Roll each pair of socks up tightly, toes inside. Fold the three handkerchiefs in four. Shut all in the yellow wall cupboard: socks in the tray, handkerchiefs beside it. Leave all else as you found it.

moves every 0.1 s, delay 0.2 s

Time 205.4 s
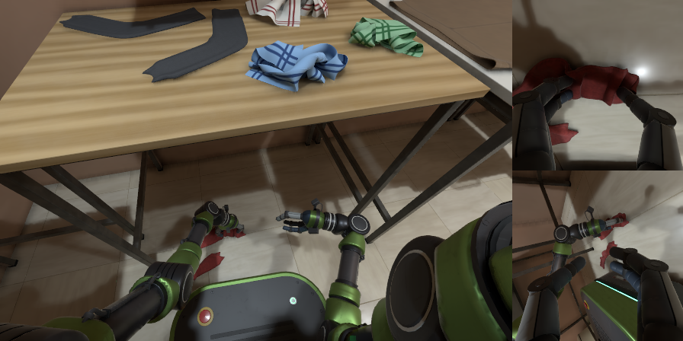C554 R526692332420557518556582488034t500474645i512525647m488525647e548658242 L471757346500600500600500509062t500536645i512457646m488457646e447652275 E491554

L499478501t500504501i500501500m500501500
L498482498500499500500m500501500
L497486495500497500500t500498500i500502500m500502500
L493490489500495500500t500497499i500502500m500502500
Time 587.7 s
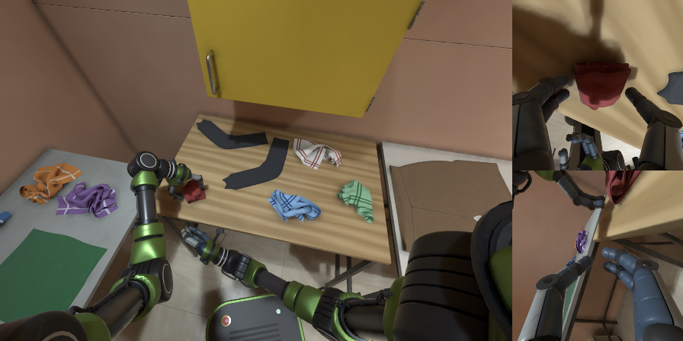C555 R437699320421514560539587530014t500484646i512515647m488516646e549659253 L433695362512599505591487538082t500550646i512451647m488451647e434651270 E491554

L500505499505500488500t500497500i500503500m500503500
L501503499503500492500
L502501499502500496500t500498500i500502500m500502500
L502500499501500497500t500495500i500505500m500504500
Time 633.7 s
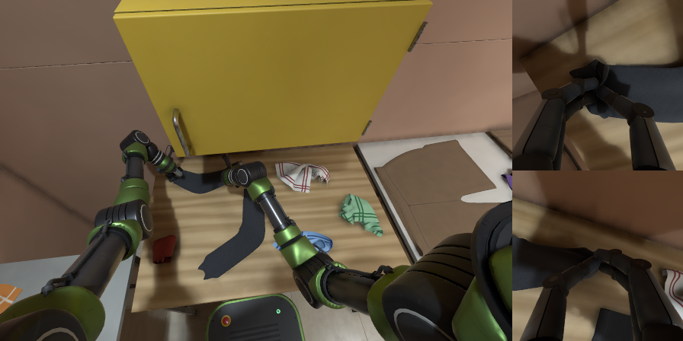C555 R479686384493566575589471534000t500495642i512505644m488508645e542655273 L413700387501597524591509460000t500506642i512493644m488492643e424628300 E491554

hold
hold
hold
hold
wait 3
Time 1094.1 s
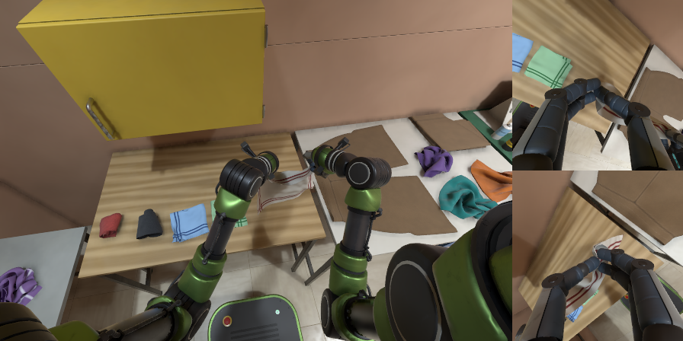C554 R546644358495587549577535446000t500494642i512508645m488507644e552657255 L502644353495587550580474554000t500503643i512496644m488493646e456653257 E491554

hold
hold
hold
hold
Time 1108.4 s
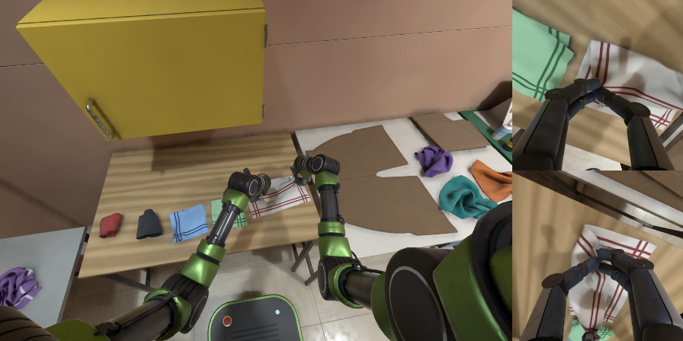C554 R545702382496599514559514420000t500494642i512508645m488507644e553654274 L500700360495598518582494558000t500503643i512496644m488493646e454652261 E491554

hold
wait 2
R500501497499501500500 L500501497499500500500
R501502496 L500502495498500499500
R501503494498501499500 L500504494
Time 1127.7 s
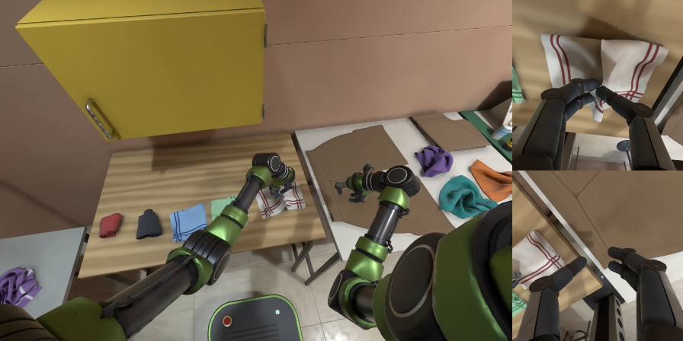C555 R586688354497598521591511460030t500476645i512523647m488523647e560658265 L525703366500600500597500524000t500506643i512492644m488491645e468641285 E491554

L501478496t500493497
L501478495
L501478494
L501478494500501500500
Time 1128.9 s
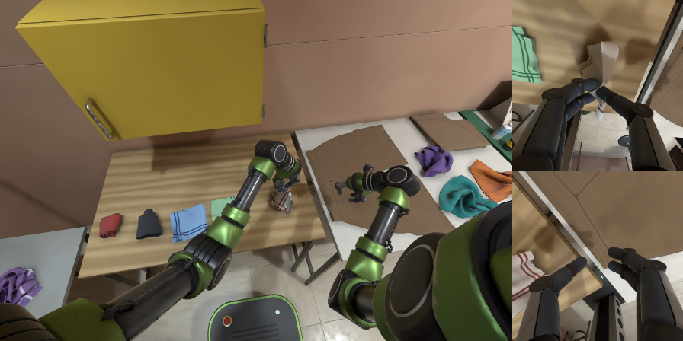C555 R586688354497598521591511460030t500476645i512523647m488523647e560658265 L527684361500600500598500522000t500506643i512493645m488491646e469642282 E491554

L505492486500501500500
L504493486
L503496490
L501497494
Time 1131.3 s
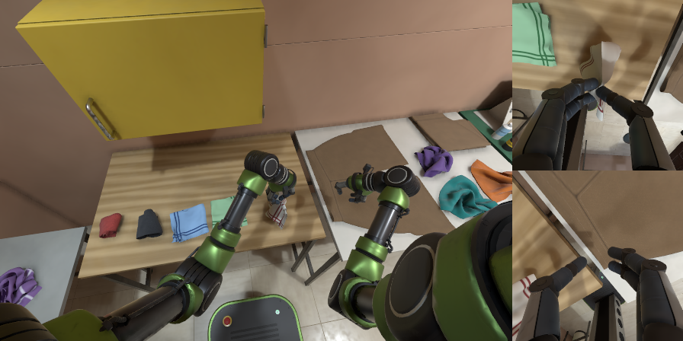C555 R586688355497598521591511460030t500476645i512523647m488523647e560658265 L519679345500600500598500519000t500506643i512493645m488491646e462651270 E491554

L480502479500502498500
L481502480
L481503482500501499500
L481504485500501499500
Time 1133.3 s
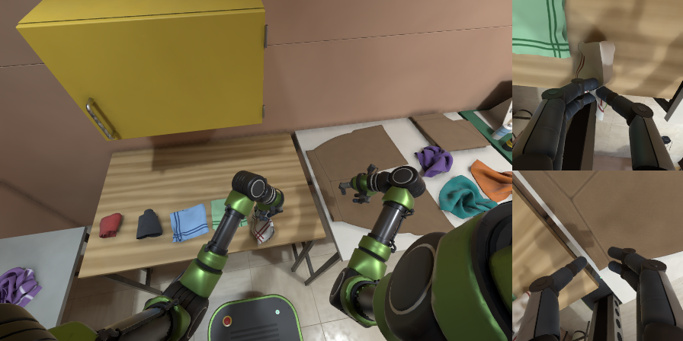C554 R590685353497598521591511460030t500476645i512523647m488523647e561655265 L510687333496600499599504515000t500506643i512493645m488491646e455653257 E491554

R506499498 L519506502499500504500
R506499498 L519506502499500505500
R506499498 L519506501500500505500
R506499498 L519507502500500505500
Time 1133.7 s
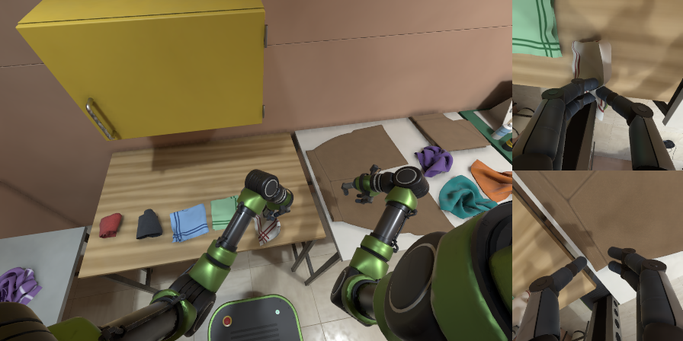C554 R592685352497598521591511460030t500476645i512523647m488523647e561655265 L516689334491600499598509515000t500506643i512493645m488491646e459651261 E491554

R506499498 L519507502500500505500
R505499498 L518508502499500505500
R504499498 L518508501499500505500
R504499498 L518510501499500505500
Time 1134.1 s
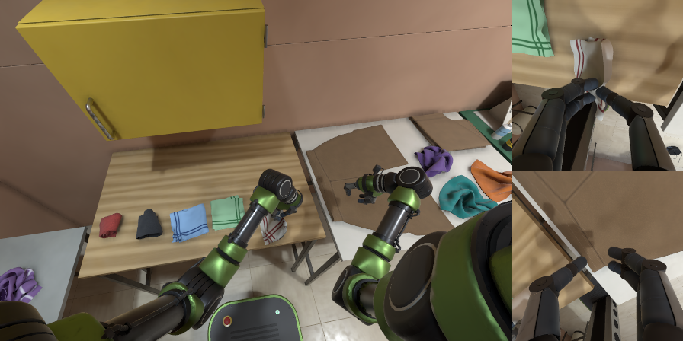C555 R595688353497598521591511460030t500476645i512523647m488523647e563657267 L523694336485599498598515515000t500506643i512493645m488491646e464652265 E491554

L518510502500500505500
L517511502500500505500
L516511502500500505500
L516511501500500505500
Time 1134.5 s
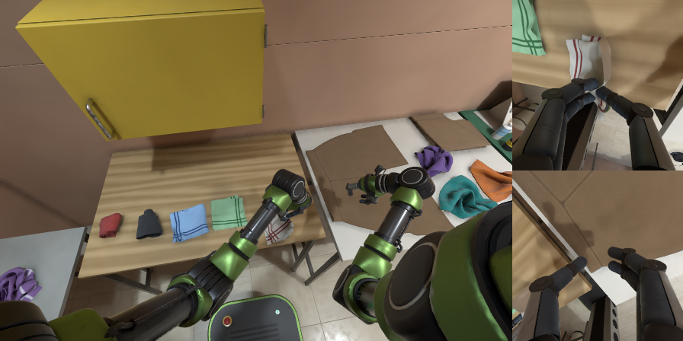C555 R596688353497598521591511460030t500476645i512523647m488523647e563657268 L529697337479598496596522515000t500506643i512493645m488491646e470649269 E491554

L515511501500500505500
L515511501499500504500
L514511501499500504500m500507497
L514511501499500505500
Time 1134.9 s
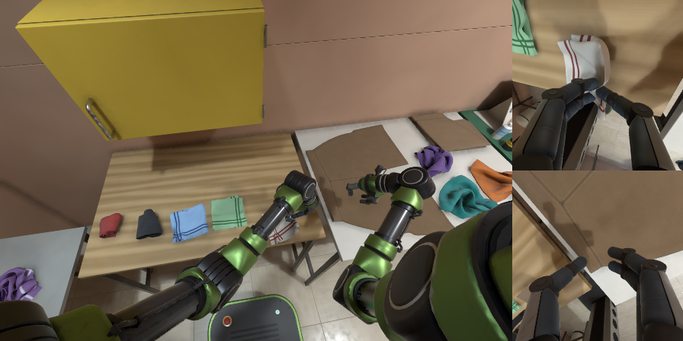C555 R596688353497598521591511460030t500476645i512523647m488523647e563657268 L535701338473596496595528515000t500506643i512493645m488491646e476645272 E491554

L513511501500501505500
L512512501500501505500
L511511501500500504500
L511511501500500504500
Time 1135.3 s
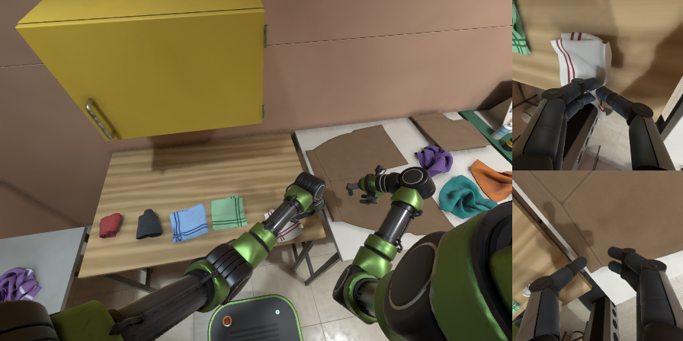C555 R596688353497598521591511460030t500476645i512523647m488523647e563657268 L539705339467594495593533514000t500506643i512493645m488491646e482640276 E491554

L510510500500500504500
L509509500500500504500
L506506500
L503503500500500501500
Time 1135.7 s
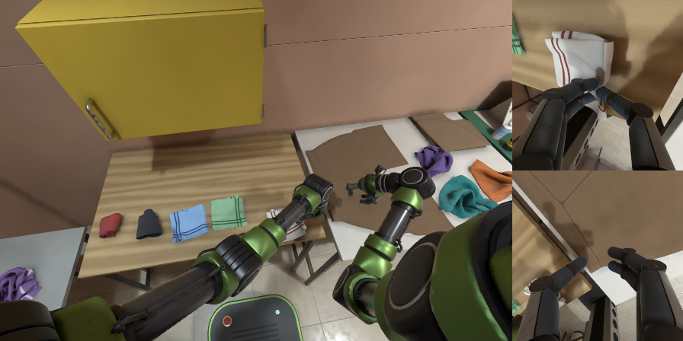C555 R596688353497598521591511460030t500476645i512523647m488523647e563657268 L543709339462592494591538514000t500506643i512493645m488491646e488635280 E491554

hold
L499499499
hold
hold
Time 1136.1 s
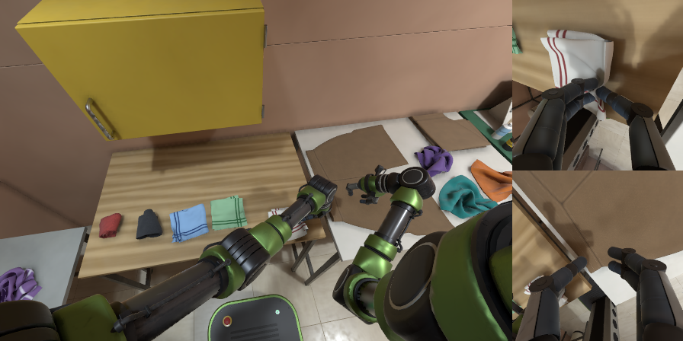C555 R596688353497598521591511460030t500476645i512523647m488523647e563657267 L545711339460591494590541514000t500506643i512493645m488491646e491631282 E491554

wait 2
L500500499t500497499i500502499m500504498
Lt500505501i500496501m500498500
L500500499t500510503i500493502m500494501
L500499499500500499500t500514503i500489502m500490502
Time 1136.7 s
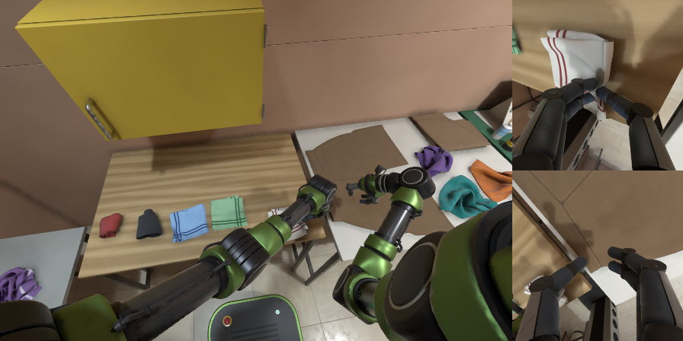C555 R596688353497598521591511460030t500476645i512523647m488523647e563657267 L545711340460591494590541514000t500506643i512492645m488491646e491631282 E491554

L501498499500500498500t500508502i500494501m500493501
L501497499500500497500t500508500i500492500m500492500
L501495499501500497500m500495500
L500488499501500495500i500496500
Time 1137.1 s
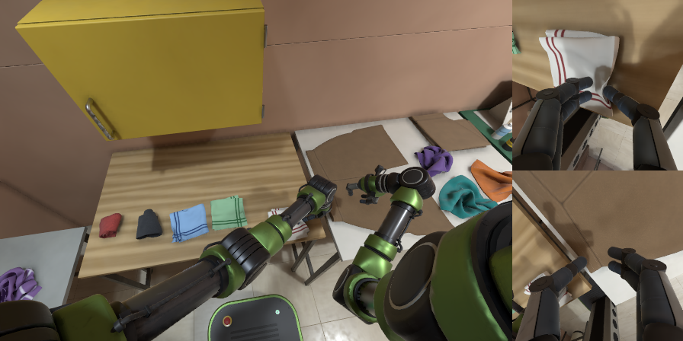C555 R596688353497598521591511460030t500476645i512523647m488523647e563657268 L545711340461592494591540514017t500518646i512484647m488484647e491631282 E491554

L500481499502500492500t500503500i500496500m500496500
L499475498501500490500
L497473499502500490500i500498500m500498500
L490471499501499490500
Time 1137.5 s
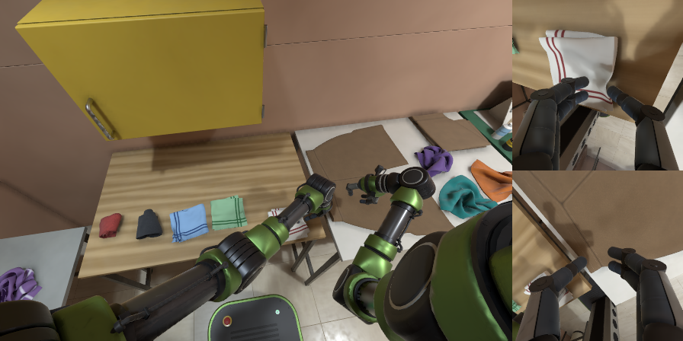C555 R596688353497598521591511460030t500476645i512523647m488523647e563657267 L546708340466594495593535514027t500523645i512479646m488479647e488635280 E491554

L481470500502498489500
L473470500502498488500
L467472501502498488500
L463480501501498489500
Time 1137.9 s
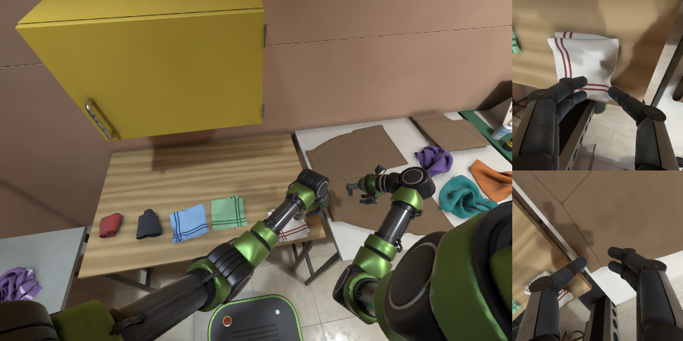C555 R596688353497598521591511460030t500476645i512523647m488523647e563657268 L544699340477597497596523516030t500524645i512477646m488477647e480642275 E491554

L459488502501497491500
L455495502501497493500
L452498503501497495500
L449499503501498496500
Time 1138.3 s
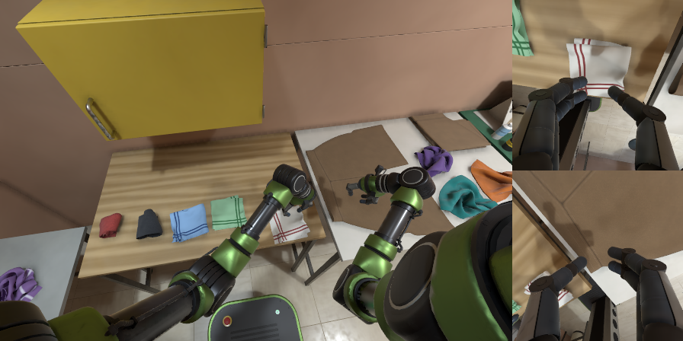C555 R596688353497598521591511460030t500476645i512523647m488523647e563657268 L533692340491600498598510518030t500524645i512477646m488477647e469649270 E491554

L447499503501498497500
L446499504501498497500
L446499504500498497500
L447500505500498497500
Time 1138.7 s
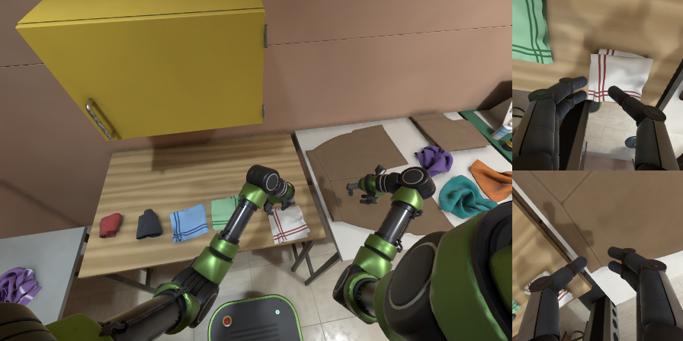C555 R596688353497598521591511460030t500476645i512523647m488523647e563657268 L517692342496600500598504521030t500524645i512477646m488477647e460653265 E491554

L448501505
L450503505
L452506505
L455508505
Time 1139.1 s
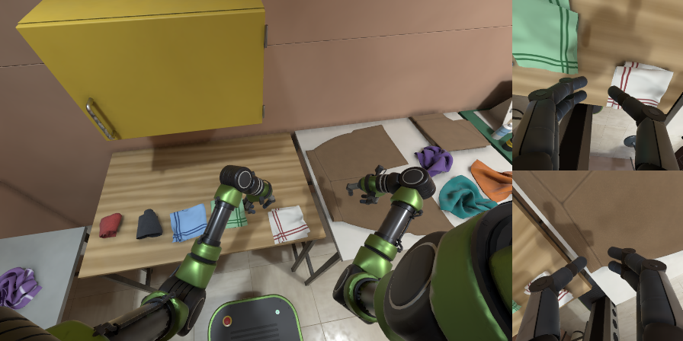C554 R596685352497598521591511460030t500476645i512523647m488523647e563655266 L499689342500600500597500523030t500524645i512477646m488477647e452653260 E491554

L457509505
L460509505
L464509505
L475506503
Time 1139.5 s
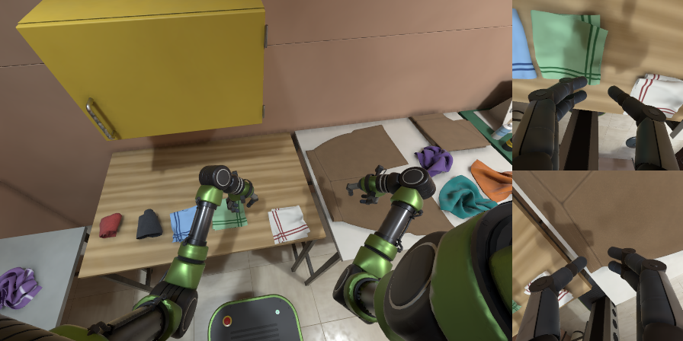C554 R596685352497598521591511460030t500476645i512523647m488523647e563655266 L484692344500600500597500523030t500524645i512477646m488477647e448653258 E491554

hold
hold
hold
hold
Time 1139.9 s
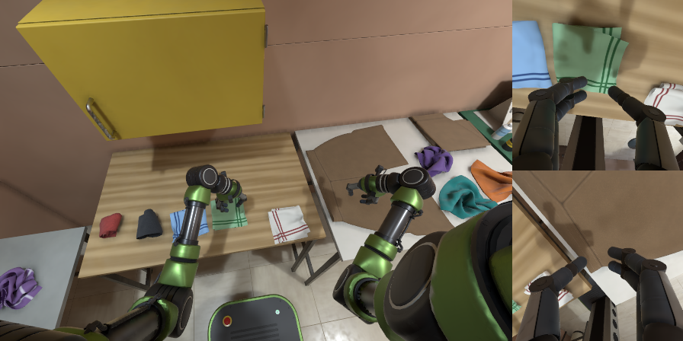C554 R596685352497598521591511460030t500476645i512523647m488523647e563655266 L475694346500600500597500523030t500524645i512477646m488477647e446654257 E491554

hold
B494503500
B484508500
B473513500
B463518500
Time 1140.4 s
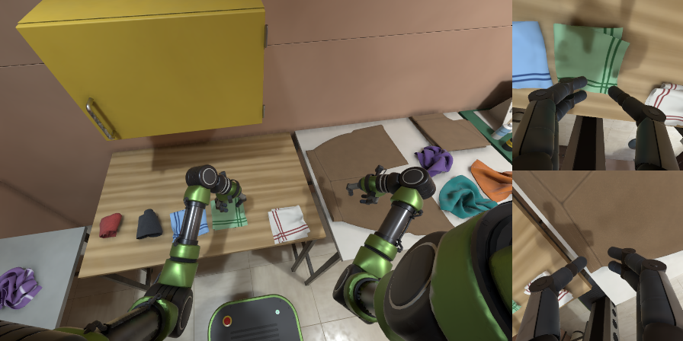C554 R596685351497598521591511460030t500476645i512523647m488523647e563655266 L475694346500600500597500523030t500524645i512477646m488477647e445654257 E491554

B454523500
B446527500
B442529500
B440529500
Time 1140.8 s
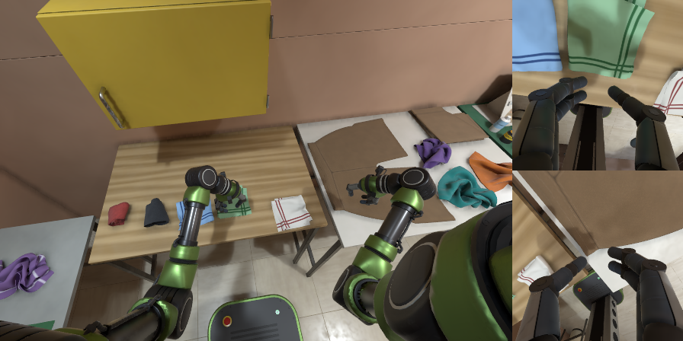C554 R595689346497598521591511460030t500476645i512523647m488523647e563658260 L474698340500600500597500524030t500524645i512477646m488477647e446657250 E491554

B441529501
B444528501
B449526500
B455522500
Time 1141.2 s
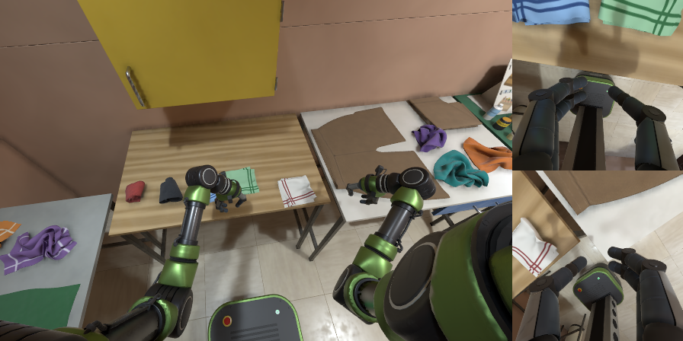C554 R596684351497598521591511460030t500476645i512523647m488523647e563654266 L475693345500600500597500523030t500524645i512477646m488477647e446653257 E491554

B463518500
B474513500
B485508500
hold
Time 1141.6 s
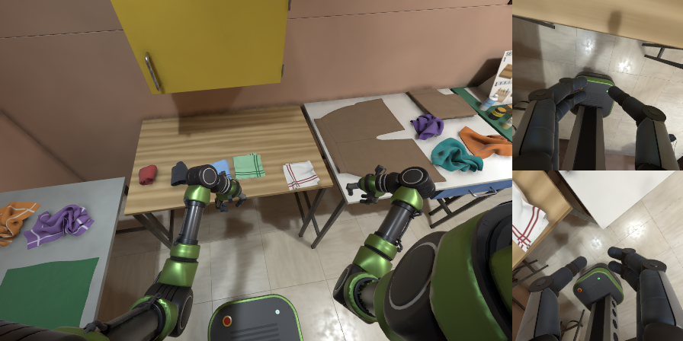C555 R597690349498598521591511459030t500476645i512523647m488523647e563660264 L475699344500600500597500523030t500524645i512477646m488477647e446659256 E491554

hold
hold
hold
hold
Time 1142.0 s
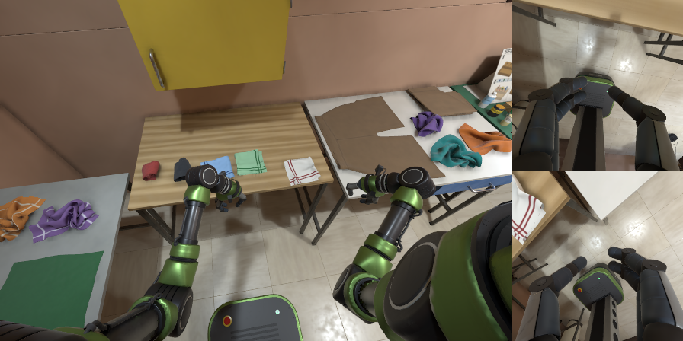C554 R596686353498598521591511460030t500476645i512523647m488523647e563655268 L474695347500600500597500524030t500524645i512477646m488477647e445654259 E491554

hold
hold
L499500500
hold
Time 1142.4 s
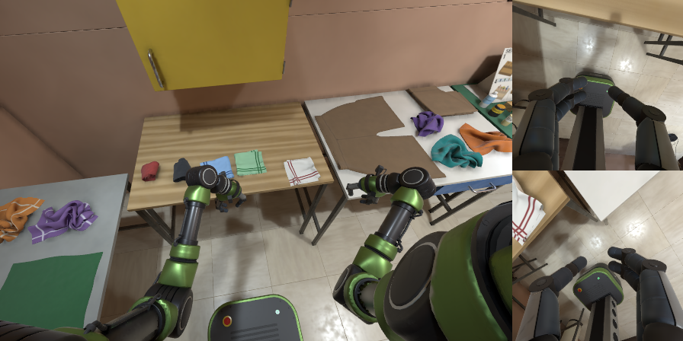C554 R595684353498598521591511459030t500476645i512523647m488523647e562653268 L474693348500600500597500523030t500524645i512477646m488477647e444653259 E491554

hold
hold
hold
R490493516505497498500m500501500 L490500505504500499500
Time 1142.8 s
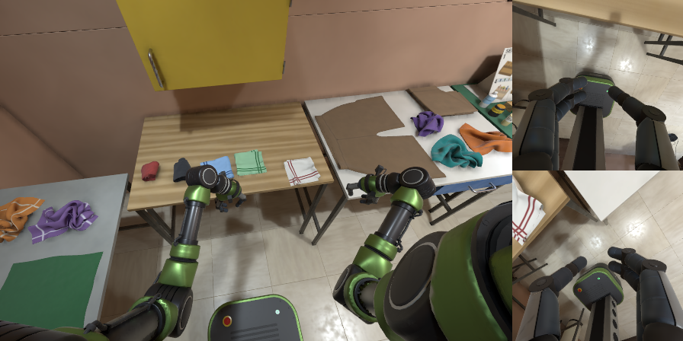C554 R595684354498598521591511459030t500476645i512523647m488523647e562653268 L474693348500600500597500523030t500524645i512477646m488477647e444652260 E491554

R481486534511494496500t500499500i500501500 L481501513509501498500
R473480548515491494500 L473502518512501498500
R469477551516491494500i500501500m500501500 L471502520513501498500
R467476550517491494500 L470501519513501498500
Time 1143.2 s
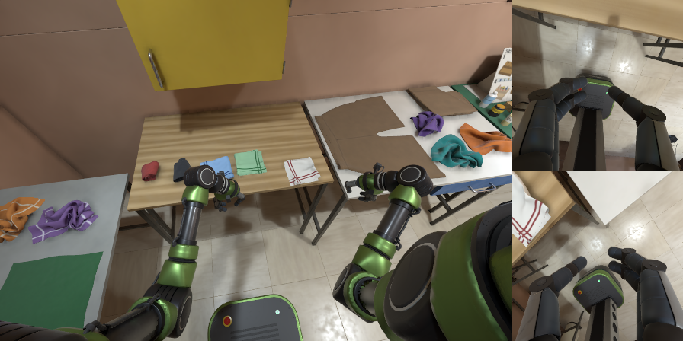C554 R593683358499597525592511462031t500476645i512523647m488523647e562653270 L471693350501600503597499523030t500524645i512477646m488477647e444653260 E491554

R466474548517491495500i500501500m500501500 L469500518514501499500
R464473546517491495500 L469499517514500499500
R463471544517492496500t500499500m500501500 L468498516514500500500
R461470542517492496500 L468498515514499501500
